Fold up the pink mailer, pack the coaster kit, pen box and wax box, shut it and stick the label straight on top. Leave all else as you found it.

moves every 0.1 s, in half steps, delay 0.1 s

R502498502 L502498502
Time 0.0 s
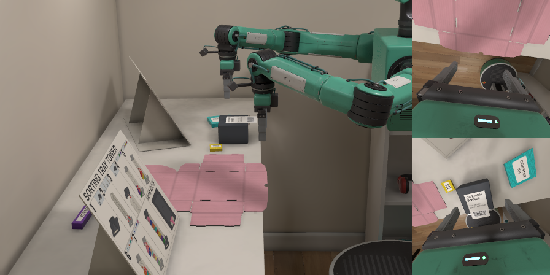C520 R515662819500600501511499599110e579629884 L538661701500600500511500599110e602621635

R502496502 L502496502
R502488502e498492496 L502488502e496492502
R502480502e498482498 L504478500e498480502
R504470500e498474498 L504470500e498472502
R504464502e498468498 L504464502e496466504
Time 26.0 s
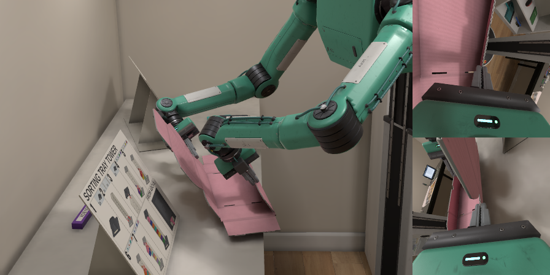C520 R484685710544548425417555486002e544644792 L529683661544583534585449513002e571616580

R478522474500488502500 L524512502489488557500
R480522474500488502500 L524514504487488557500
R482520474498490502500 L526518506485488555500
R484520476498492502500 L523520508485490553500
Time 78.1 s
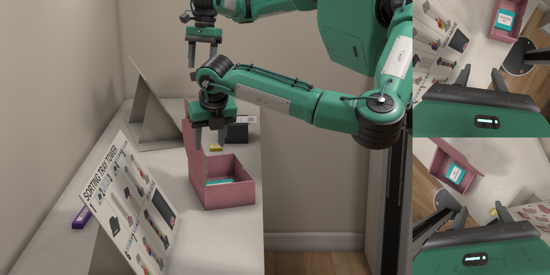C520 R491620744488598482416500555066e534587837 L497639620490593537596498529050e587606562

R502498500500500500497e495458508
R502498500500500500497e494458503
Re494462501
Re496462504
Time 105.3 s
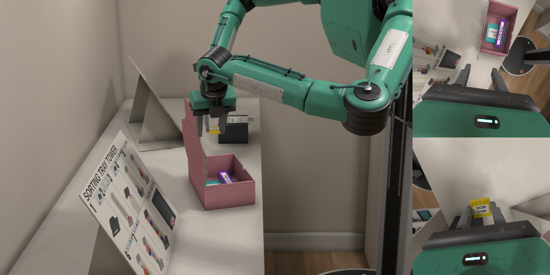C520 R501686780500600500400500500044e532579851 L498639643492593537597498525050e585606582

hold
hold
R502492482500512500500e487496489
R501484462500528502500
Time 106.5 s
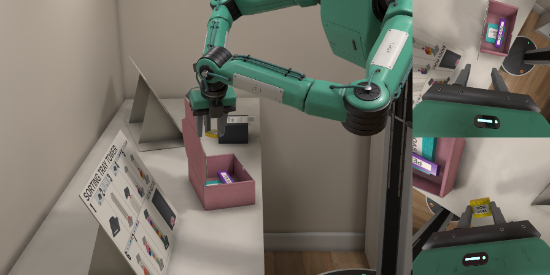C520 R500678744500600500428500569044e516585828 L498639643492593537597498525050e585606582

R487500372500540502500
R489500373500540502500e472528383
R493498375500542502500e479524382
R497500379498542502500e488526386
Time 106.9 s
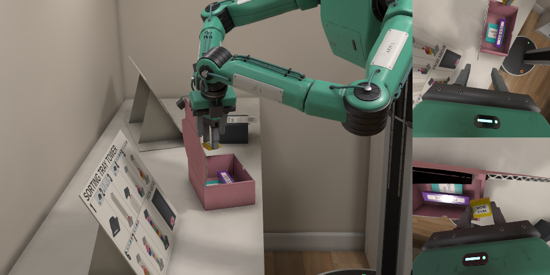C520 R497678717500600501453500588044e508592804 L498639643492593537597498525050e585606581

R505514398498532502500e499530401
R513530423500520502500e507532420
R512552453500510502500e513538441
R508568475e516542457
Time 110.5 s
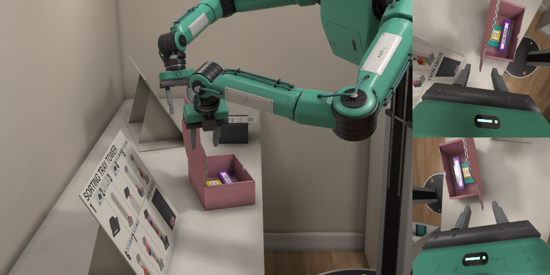C520 R475650726510593464403502477051e513579826 L493650650493593537597498524050e581611588

hold
hold
L502496502
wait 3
Re500510496
Re506534499
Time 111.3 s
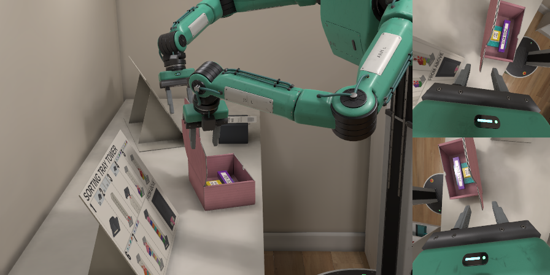C520 R475650726510593464403502477051e513579826 L493650650493593537597498524050e580611588

Re512554499
Re514560497
Re517562493
Re517566489
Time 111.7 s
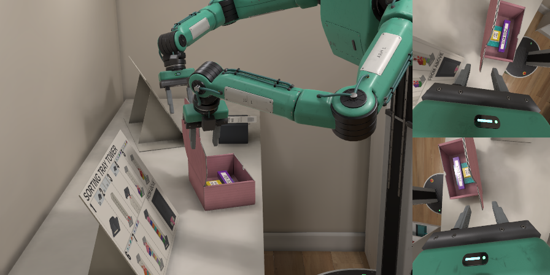C520 R475650726510593464403502477051e516587827 L493650650493593537597498524050e580611588

Re517564486
Re518562484
R502498498e518562480
Re516554479
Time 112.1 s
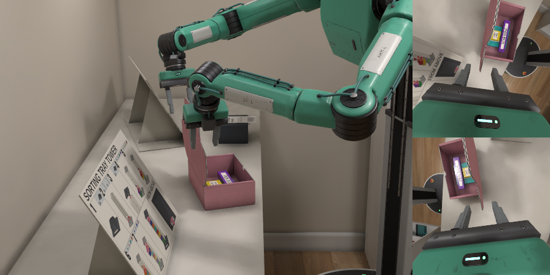C520 R475650726510593464403502477051e520601825 L493650650493593537597498524050e580611588

R502498500
hold
hold
hold
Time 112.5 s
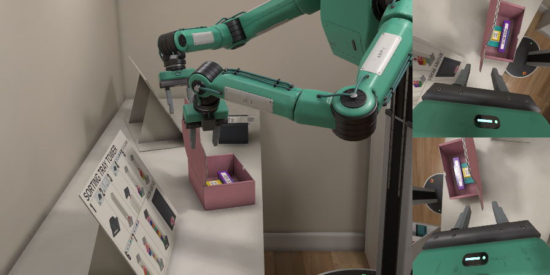C520 R475650726510593464403502477051e522607823 L493650650493593537597498524050e580611588

R507536487500500502487 L498538518500502500488
R512572473500500502473 L497572532500502502474
R512572473 L499572532
R506542482500500500476 L498544518500500502476
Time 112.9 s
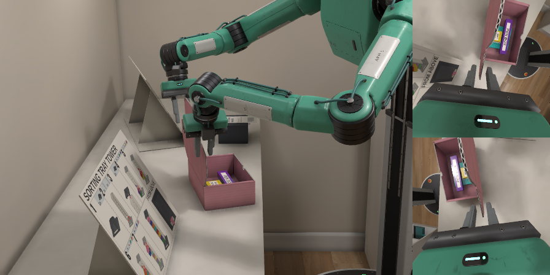C520 R477660722510593464403501477024e523611821 L493660654493593537597499523024e580614591

R505518492 L501518510
L504504502500500500500
R504506498
R502506498500504500500 L500504502500498500500
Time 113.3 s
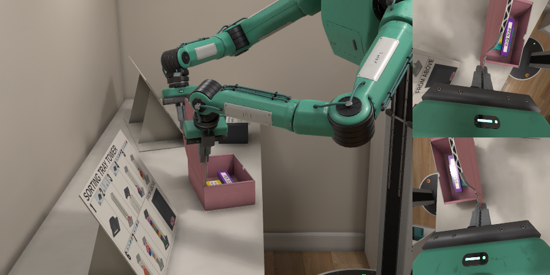C520 R477663721509593464403501477002e524613819 L493663656492593537597499523002e580617592

R506506499500518500500 L504504504500482500500
R512506499500534500500 L510504505500466500500
R516506497500548500500 L515504507500452502500
R520506498500556500500 L517504510500444502500
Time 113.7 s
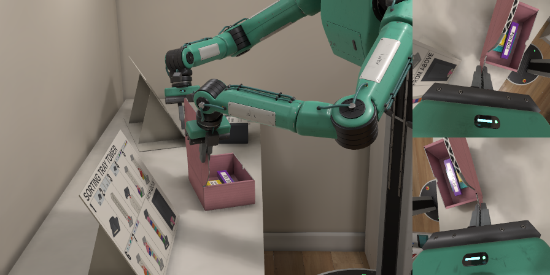C520 R478663721503593463400501493002e525614821 L494663656487593535592499538002e582617592

R522506496500560504500 L519504514500440504500
R527508494497562508500 L521504516499440508500
R527508494495562510500 L522506518499438510500
R527510492495562510500 L522506520501438510500
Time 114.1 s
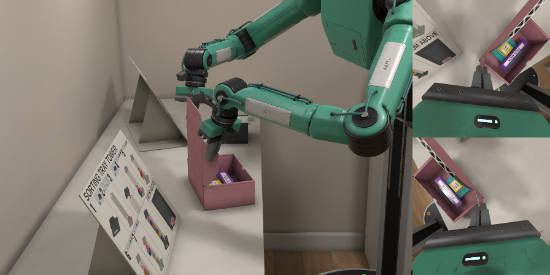C520 R483663721483592464407497536002e530617825 L497663658469592525568503573002e589622590

R527510490493562509500 L520506520503438510500
R527512488491562509500 L518508522503438512500
R527512488489560511500 L518508524505440514500
R527514488489558513500 L520510524507444517500
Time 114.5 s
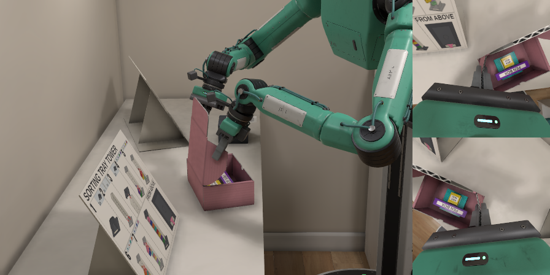C520 R488664720460587471432493573002e537626824 L501664661452587507527507596002e596630595

R527514488487554515500 L520510524506448521500e526548547
R527516488484550517500 L520512524508450523500e530546549
R527518490482544518500 L518514522510456525500
R527518492482536522500 L520514520507464529500
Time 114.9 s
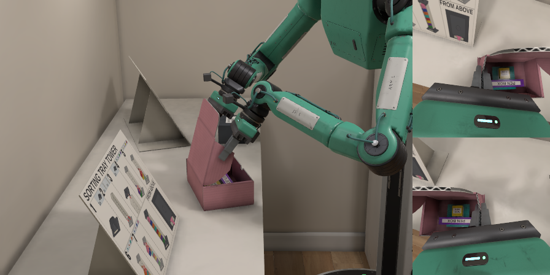C520 R492666718440578481466496594002e546637818 L505667665438578490488504599002e602641604

R527520494482528524500 L522516518505474531500
R526522496484520527500 L523518516503482532500
R524524500487510531500 L523520512499490534500
R524526502491502535500 L523522510495498534500e548512502
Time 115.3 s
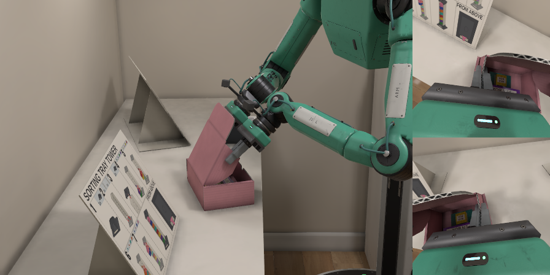C520 R497670717423562485485505599002e558646816 L509670668424562478470496595002e613649612

R520526504495498536500 L521522508491502533500e543506496
R518526504497498534500 L517522508491506531500
R514522503499496530500 L513518507490508527500
R512520503502494526500 L514516505490508523500
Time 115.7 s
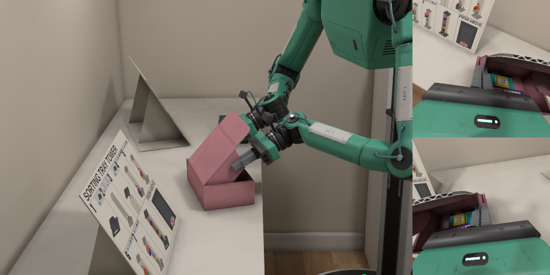C520 R501675718411541482482505598002e568648819 L512676668412541476472495596002e622651612

L510508505493506513500
R504504500501498506500
hold
hold
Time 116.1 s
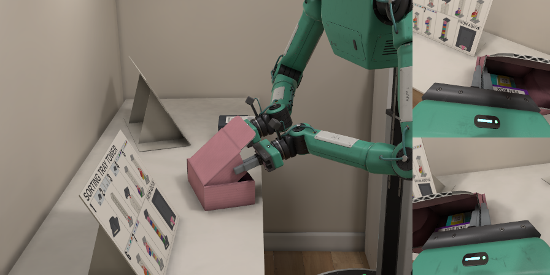C520 R502677719408532479479503598002e570648821 L513677668408532476474498597002e626651612

hold
R502500498500500500520
hold
hold
hold
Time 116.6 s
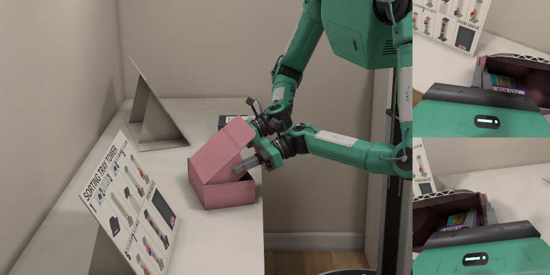C520 R502677718408533479479503598022e570649821 L514677669408533477475498597002e626651612

R520490506e501496506
R553478515e516496520
R584472524512494501503e525492532 L502498500
R598472525532484503500e520486540
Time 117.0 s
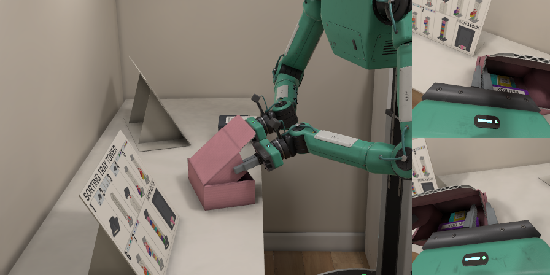C520 R509675720408533479478502598022e572648823 L513677669408533477475498597002e626651612

R594472523548474502505e509480539
R585472520554470503500e497478534
R563468510558468501505
R533460491560468503500
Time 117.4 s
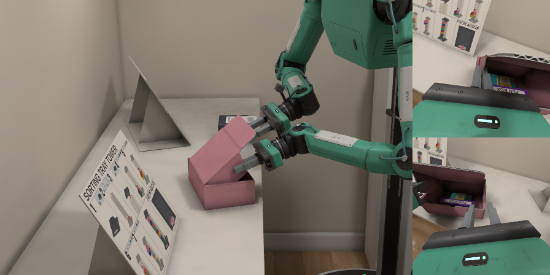C520 R528669725412539474461470587034e574644831 L514677669408533477475498597002e626651612

R515448469560466503506
R511438449558466501500e438512436
R512432437558466501506e428516409
R510432431560466503500e426516389
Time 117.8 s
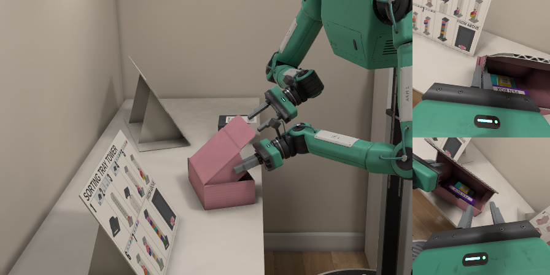C520 R531658717417550473445438555046e566644825 L514677669408533477475498597002e626651612

R506442438560466503505e430506389
R500460454560468503500e432492407
R483488470556470503494
R460524480550472503500
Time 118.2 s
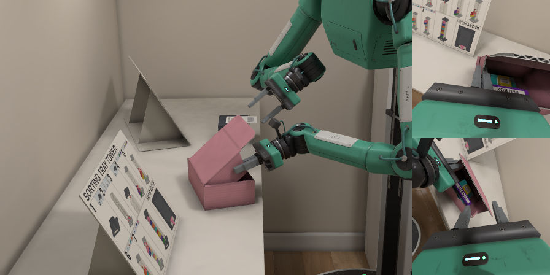C520 R532648706422559478438422510051e551646804 L513677669408533477475498597002e626651612

R449540487536480501482
R457538492518490500500
R474522496504496500468 L502498502500500502520
R490508499
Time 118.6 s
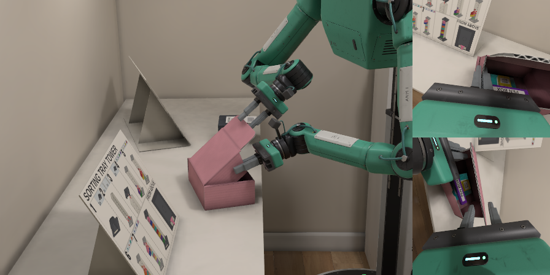C520 R522655703424563482439422485022e542641800 L513677669408533477475498597002e626651612

hold
R502500500
L518494504
L549484510
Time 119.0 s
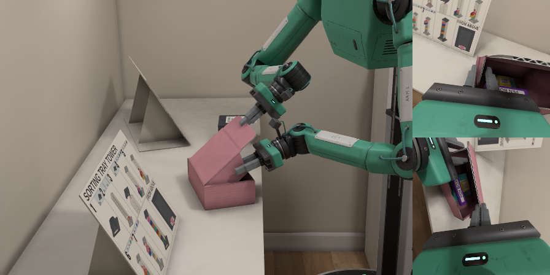C520 R521655703424562481440422485002e542640801 L514677669408532477475498597022e626651612

L570476502503500494500e540490478
L572466480505500486503e536476457
L561464445506500476507e530458432
L550466412507500467500e526436408
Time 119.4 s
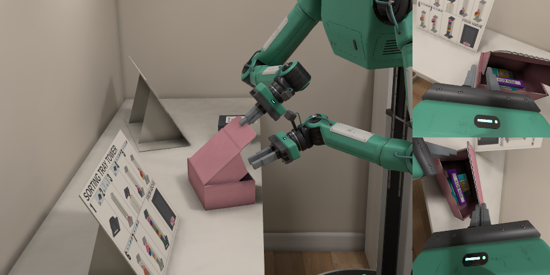C520 R521655703424562481440422485002e542641801 L527672667411539478475497597029e633648608

L522468414510500457511e492436415
L485470446513500445500e446466457
L448472479514502437509e405502505
L414474494514502433500
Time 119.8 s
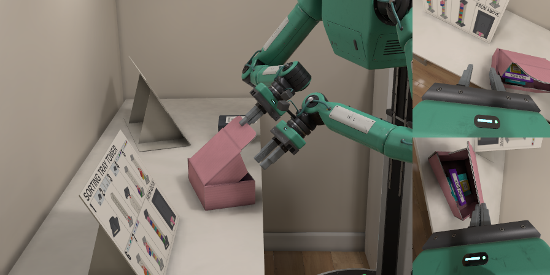C520 R521655702424562481440422485002e542641802 L529666653429568483474498597048e632638593

L392474498516502433510
L387478502516502429500
L398486519516502429506
L423500557516502437500e344472584
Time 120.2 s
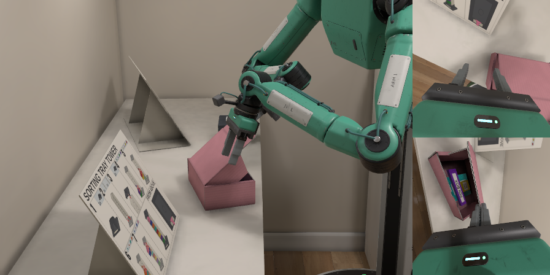C520 R521655703424562481440422485002e542641801 L507661652471595493476500597065e599638601

L443514593515502445505e358456580
L453530614512502451500e367436572
L453540616510500459500e386440582
L457556599e426470590
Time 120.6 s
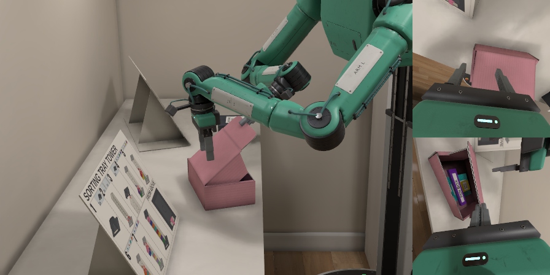C520 R521655703424562481440422485002e542641801 L494665672511599503477500597070e568628618

L465566577501498494500e460496583
L480562546e483506555
L492550521
L501544506
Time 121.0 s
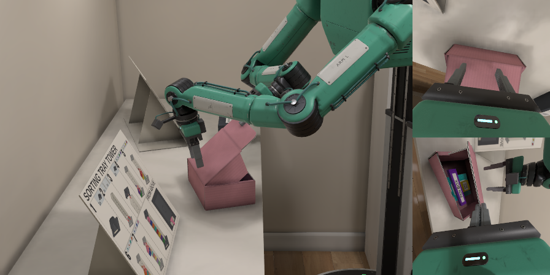C520 R521655703424562481440422485002e542641801 L487677686518598504476501597070e557625634

L504536504502500502500
L504520502
hold
hold
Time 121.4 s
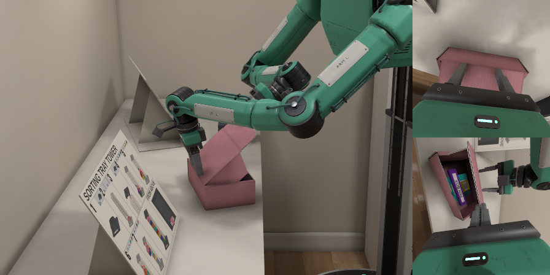C520 R521655703424562481440422485002e542641801 L487683687517598504476500597070e558626636

R502504500497500512504
R504506500494500526500
R504510500491500537500
R504512500490500543500e509502511
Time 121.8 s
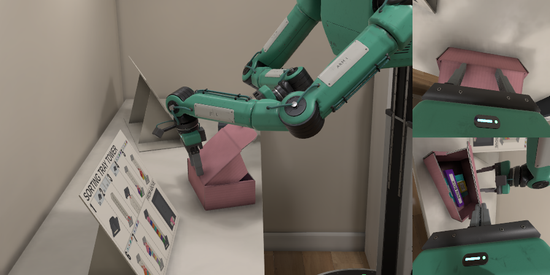C520 R522656703417552479449415488002e543641803 L487683687517598504476500597070e558627636

R502514500488500549500e507502509 L502504498
R498516500487500553500e508504503
R494518499487500555500e508508497
R492518497487500555500e507508487
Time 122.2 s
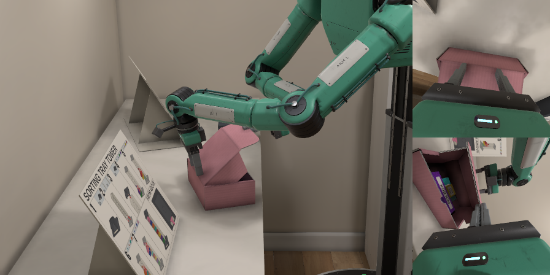C520 R523659703405518476482402496002e546642804 L487683687517599504476500597070e558626636

R490520497487500553500e504508478 L504506498
R492522497488500549500e502508474
R490524497491500531500 L506508499
R488524497
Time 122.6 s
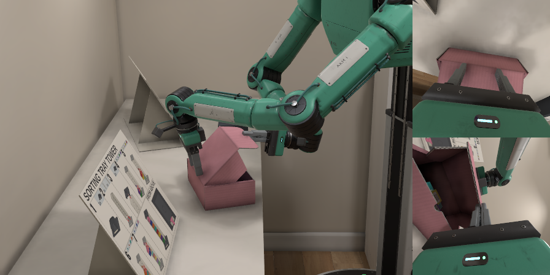C520 R522664703405480476519402505002e547644800 L487683687516599505476500597070e558626636

R484526497
R480528494503500494504
R476528494503500494504
R476528494503500494504
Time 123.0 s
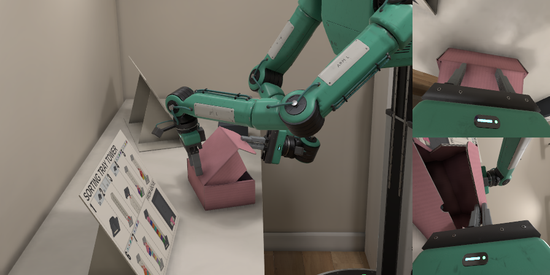C520 R520668702406476476523403506007e548646798 L486683687516599504476499597070e558626637

R476524494503500494504
R476522494503500490513
R480522494509500471500
R488522497512500453503e492490523
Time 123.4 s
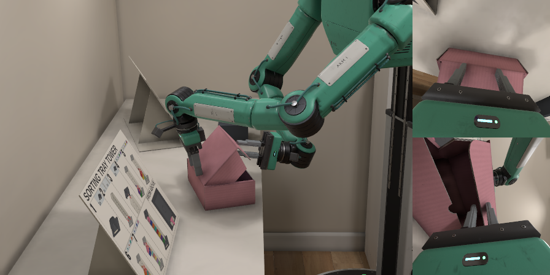C520 R516673701405480476519402505022e549646797 L486683687516599505476499597070e558626637

R498520500515500441500e490486527
R502516500516500437504e490486525 L508508499
R506512501516500437500e490486521
R508510503516500439512e487488515 L508508499
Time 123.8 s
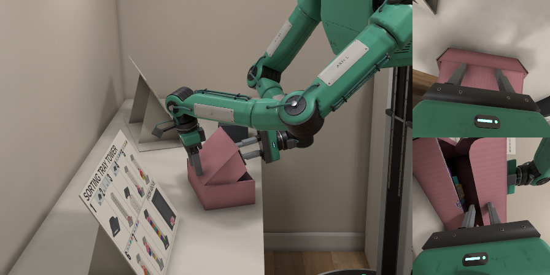C520 R516677701405522476478403494030e547644802 L487683687516599505476499597070e558626636

R512510503515500445500e487490509
R514512503512500455516e490492503
R514516503506500474500
R510518501501500492500
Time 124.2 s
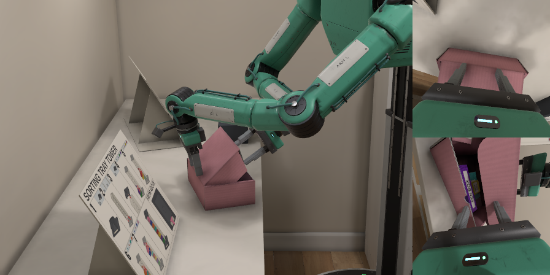C520 R519679702419555480447417486058e546642804 L487683687516599505476499597070e558626636

R506514501500500500500
L506508499
hold
hold
R502510500 L508512499
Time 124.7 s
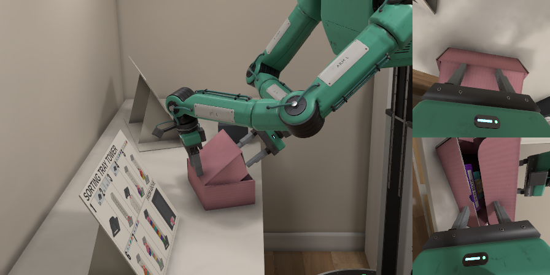C520 R520681702419555480446417486058e547643804 L487683687516599505476499597070e558626636

R506520501 L508516499
R508526501 L508518499
R506526501 L508520499
R504526500 L508520499
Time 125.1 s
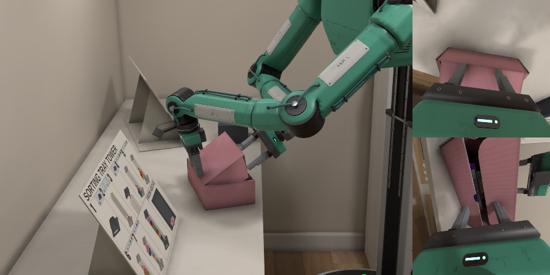C520 R521684703419555480446417487058e548644804 L487684687517599504476500597070e558626637

R502524500 L508520499
R502524500 L508522499
R504522500
R506514501 L506522499
